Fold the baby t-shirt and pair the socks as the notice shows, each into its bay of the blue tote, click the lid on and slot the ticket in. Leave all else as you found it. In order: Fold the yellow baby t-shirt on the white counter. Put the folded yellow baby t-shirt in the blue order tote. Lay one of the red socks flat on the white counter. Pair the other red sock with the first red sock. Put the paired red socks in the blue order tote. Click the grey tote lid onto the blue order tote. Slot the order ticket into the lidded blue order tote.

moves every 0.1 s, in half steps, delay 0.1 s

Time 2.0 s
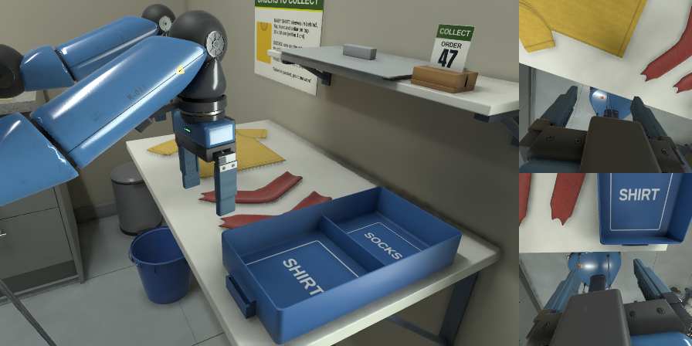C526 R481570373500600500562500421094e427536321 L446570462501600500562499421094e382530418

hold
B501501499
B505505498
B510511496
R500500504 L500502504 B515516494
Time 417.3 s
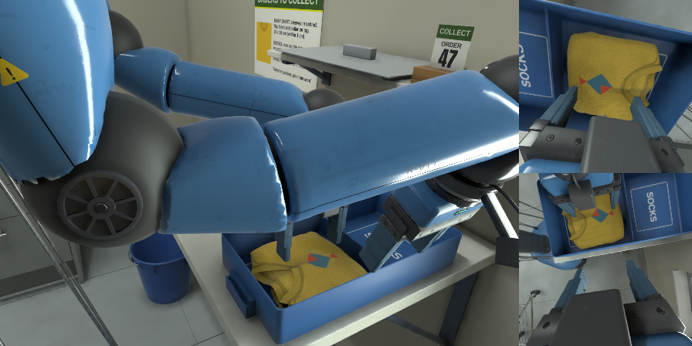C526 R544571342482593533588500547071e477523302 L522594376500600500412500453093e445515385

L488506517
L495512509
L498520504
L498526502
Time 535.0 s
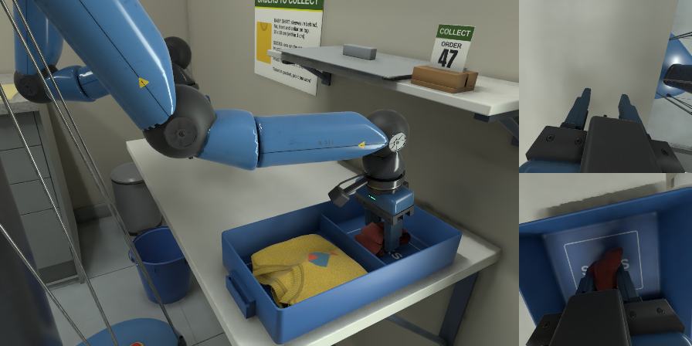C526 R561604392517598510547501412036e475535365 L468583450523597488410517460050e376543457

R496506498493500511500
R498506498495500511500
R498506498495500509500
R498504498495500507500
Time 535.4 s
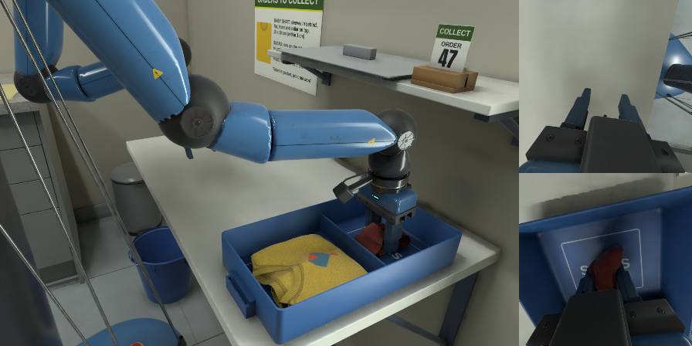C526 R561605391510599506547501412036e480532367 L468583450523597488410517460050e376542457

R498504498495500507509
hold
R498504498500500502500
R498502498500500502500
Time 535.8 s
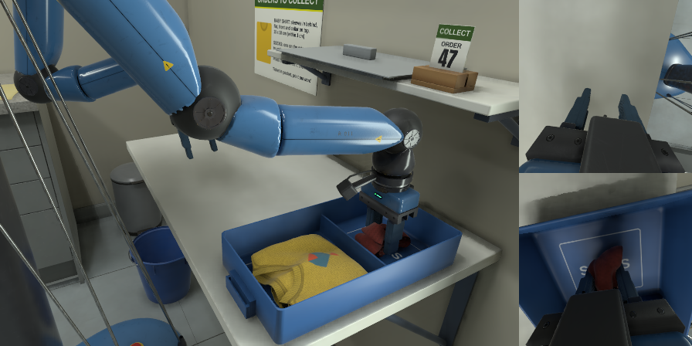C526 R561605391505600503547500412036e483530368 L467583450523597488410517460050e376542457

R500502500500500500509
R500502500
R500500500500500500508
hold
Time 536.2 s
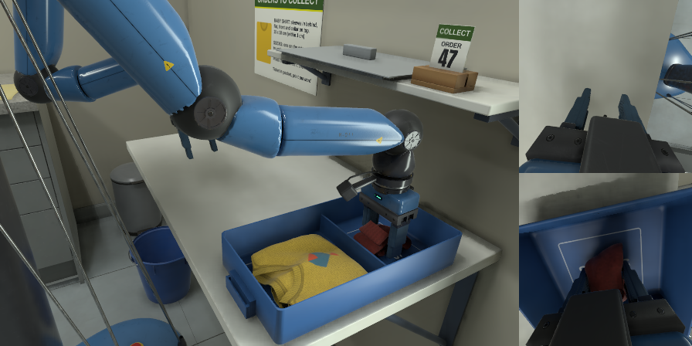C526 R561605391505600503547500412054e483530368 L468583450523597488410517460050e376543457

R500498500500500500509
hold
R500498500500500500510
hold
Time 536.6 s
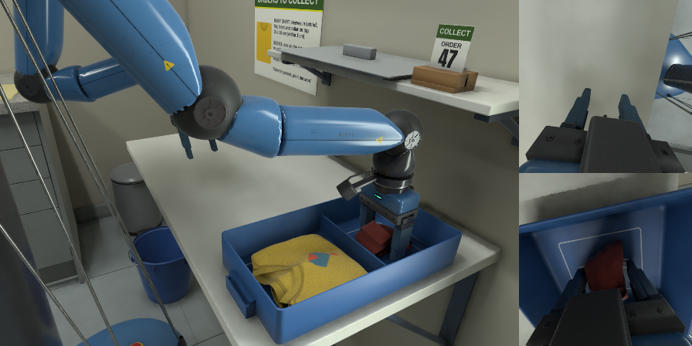C526 R561605391504600503547501412071e483530368 L468583450523597488410517460050e376543457

R500498500500500500509
hold
hold
hold
R498488498500500498500
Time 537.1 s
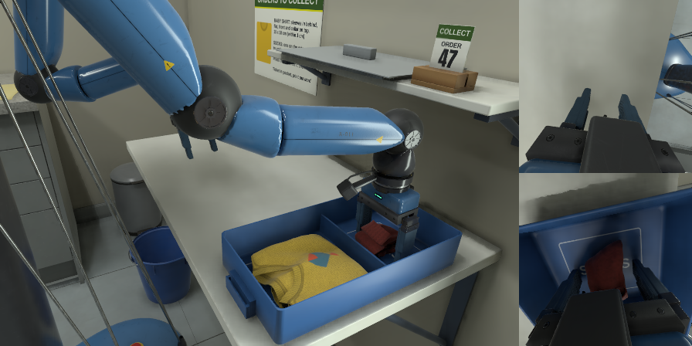C526 R561605391504600503547501412090e483530368 L468583450523597488410517460050e376543457

R498476498501500494500
R496472496503500494500
R494474497504498496497 L498498500
R494476497504498496500
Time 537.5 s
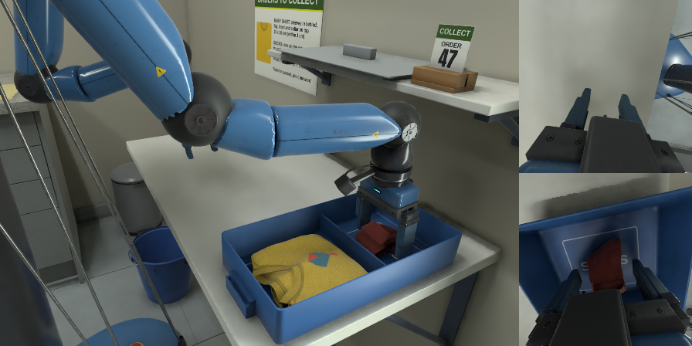C526 R560601391508600504547500412090e479532367 L468583450523597488410517460050e376543457

R494476497501500494500
R491476495502500496487
R491474495502500498472
R491476493502500498500
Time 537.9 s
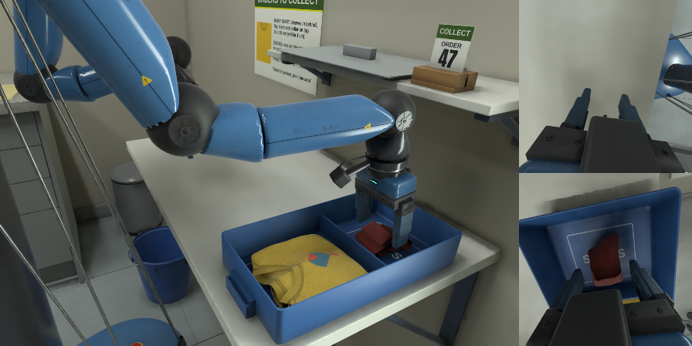C526 R559596390511599506547500412074e475535366 L467583450523597488410517460050e375542457

R491476495502500498485
R491482495502500498500
R496488496502500498489 L500500500
hold
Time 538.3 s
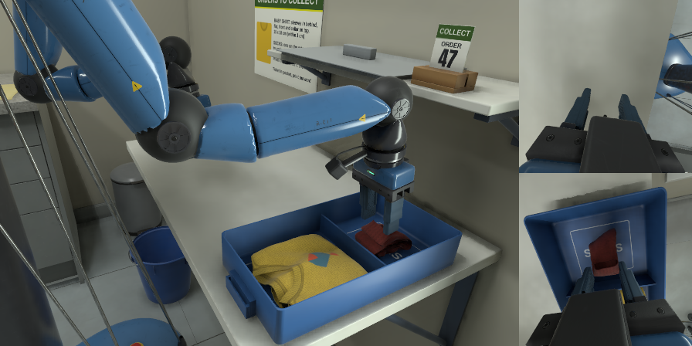C526 R557591389513599507547500412045e472537364 L467583450523597488410517460050e375542457

R500500500500500500490
R500504500
R500506500
R500508502498500500500
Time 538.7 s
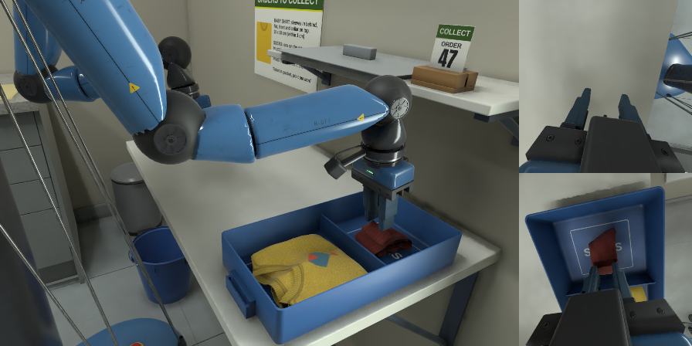C526 R557591388514599507547500412024e471537364 L467583450523597488410517460050e375542457

R502510502498500502500
R504512504498500504500
R506516503498500504500
R506518503498500504500
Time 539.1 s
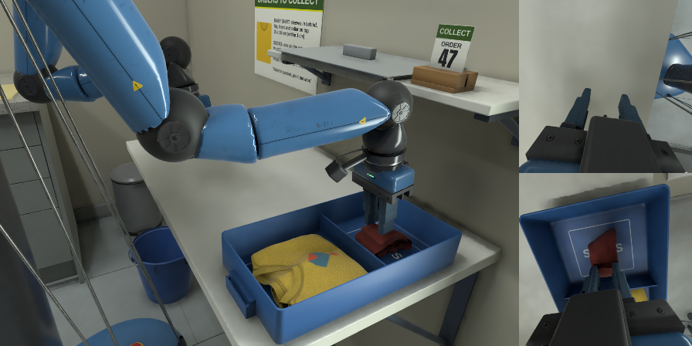C526 R557593389512599506547500412024e473536365 L467583450523597488410517460050e375542457

R506518503496500504500
R506516503
R504514504498500502500
R502512502498500504500
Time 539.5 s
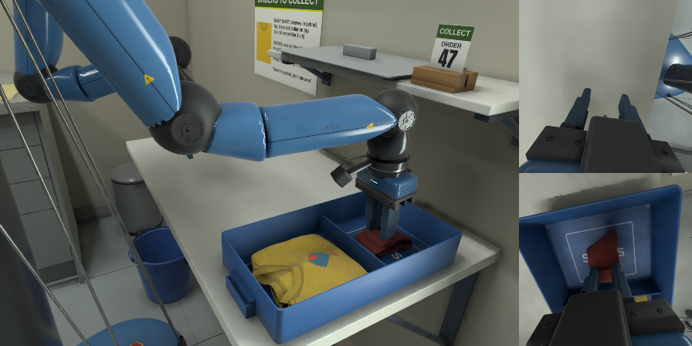C526 R559597390509599504547500412024e476534366 L467583450523597488410517460050e375542457

R502512500
R500512500
R500508500498500502500
hold
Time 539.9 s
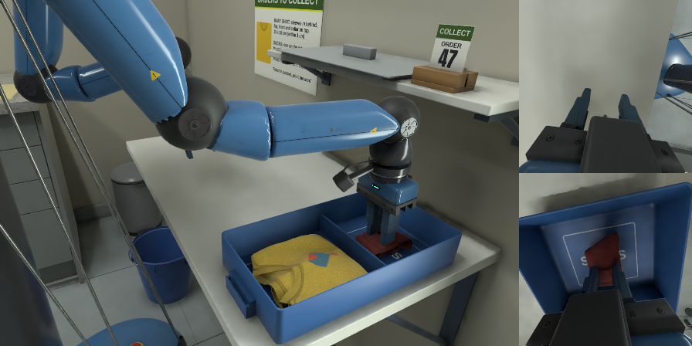C526 R559600390507600504547500412024e478533367 L467583450523597488410517460050e375542457

R500500500500500500500
R500496500502500498500
R500490498504500496500
R500482498503500494500
